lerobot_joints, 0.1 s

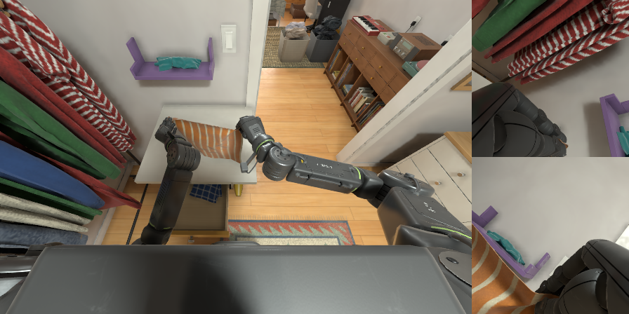R joints 45 41 -74 129 -24 -57 77, 497 -12 1133, 67 31 -68, 61 29 74, 0, tips 12 34 105, 19 41 105, 4 40 106, -11 38 102, -23 40 92. L joints 3 8 -18 124 131 74 -20, 529 238 1131, 100 2 0, 1 -89 45, 0, tips 12 -35 106, 18 -42 106, 4 -39 106, -11 -38 103, -23 -40 92. Torso joints 868. Base. Head 0 57. Camera 123 0 1529, 54 0 -84, 0 -100 0
{"right_j1.pos": 44.8, "right_j2.pos": 40.9, "right_j3.pos": -74.5, "right_j4.pos": 128.6, "right_j5.pos": -24.2, "right_j6.pos": -56.7, "right_j7.pos": 77.0, "right_grip.pos": 0, "right_thumb_x.pos": 11.7, "right_thumb_y.pos": 33.6, "right_thumb_z.pos": 105.0, "right_index_x.pos": 19.1, "right_index_y.pos": 41.4, "right_index_z.pos": 105.3, "right_middle_x.pos": 4.1, "right_middle_y.pos": 39.9, "right_middle_z.pos": 106.1, "right_ring_x.pos": -10.8, "right_ring_y.pos": 38.1, "right_ring_z.pos": 101.8, "right_little_x.pos": -23.2, "right_little_y.pos": 40.0, "right_little_z.pos": 92.0, "left_j1.pos": 2.7, "left_j2.pos": 7.7, "left_j3.pos": -18.4, "left_j4.pos": 123.5, "left_j5.pos": 131.2, "left_j6.pos": 74.0, "left_j7.pos": -19.9, "left_grip.pos": 0, "left_thumb_x.pos": 12.3, "left_thumb_y.pos": -35.1, "left_thumb_z.pos": 105.7, "left_index_x.pos": 18.2, "left_index_y.pos": -42.1, "left_index_z.pos": 105.5, "left_middle_x.pos": 3.9, "left_middle_y.pos": -38.9, "left_middle_z.pos": 105.9, "left_ring_x.pos": -10.8, "left_ring_y.pos": -38.4, "left_ring_z.pos": 102.6, "left_little_x.pos": -22.9, "left_little_y.pos": -39.8, "left_little_z.pos": 91.9, "t1.pos": 867.9, "forward.pos": 0.0, "left.pos": 0.0, "turn_left.pos": 0.0, "pan.pos": 0.1, "tilt.pos": 57.3}

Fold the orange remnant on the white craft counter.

{"right_j1.pos": 41.4, "right_j2.pos": 46.2, "right_j3.pos": -74.5, "right_j4.pos": 132.4, "right_j5.pos": -28.2, "right_j6.pos": -51.8, "right_j7.pos": 79.3, "right_grip.pos": 0, "right_thumb_x.pos": 13.8, "right_thumb_y.pos": 48.2, "right_thumb_z.pos": 99.8, "right_index_x.pos": 17.1, "right_index_y.pos": 33.2, "right_index_z.pos": 102.3, "right_middle_x.pos": 3.8, "right_middle_y.pos": 34.7, "right_middle_z.pos": 103.3, "right_ring_x.pos": -10.8, "right_ring_y.pos": 38.1, "right_ring_z.pos": 101.8, "right_little_x.pos": -23.6, "right_little_y.pos": 39.5, "right_little_z.pos": 91.7, "left_j1.pos": -4.2, "left_j2.pos": 9.5, "left_j3.pos": -20.0, "left_j4.pos": 129.2, "left_j5.pos": 129.8, "left_j6.pos": 71.2, "left_j7.pos": -17.3, "left_grip.pos": 0, "left_thumb_x.pos": 13.6, "left_thumb_y.pos": -52.4, "left_thumb_z.pos": 100.1, "left_index_x.pos": 16.7, "left_index_y.pos": -32.3, "left_index_z.pos": 101.9, "left_middle_x.pos": 4.1, "left_middle_y.pos": -34.4, "left_middle_z.pos": 103.6, "left_ring_x.pos": -10.8, "left_ring_y.pos": -39.2, "left_ring_z.pos": 102.5, "left_little_x.pos": -23.6, "left_little_y.pos": -40.1, "left_little_z.pos": 91.8, "t1.pos": 867.9, "forward.pos": 0.0, "left.pos": 0.0, "turn_left.pos": 0.0, "pan.pos": 0.1, "tilt.pos": 57.3}
